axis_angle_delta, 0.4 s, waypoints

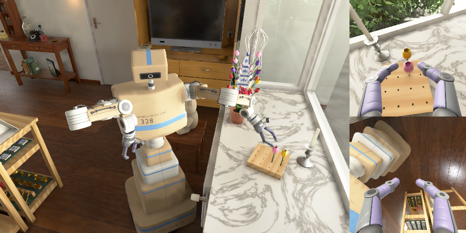R 245 -207 236, -15 -5 -99, 62 -78 -5, 36, tips 0 -27 146, 0 26 147. L 445 599 194, 73 37 -58, 46 -89 0, 42, tips 0 30 146, 0 -29 146. Base. Camera 1205 -324 1110, -77 30 -56, 38 92 -2

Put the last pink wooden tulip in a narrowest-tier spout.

right gripper: 3.6; thumb: 0.0 -0.1 0.0; index: 0.0 0.0 0.0
left position: 1.5 0.7 -5.0; rotation: -0.35 0.03 0.94 1.3; gripper: 4.1; thumb: 0.0 -0.1 0.0; index: 0.0 0.0 0.0
base: 0.0 0.0 0.0
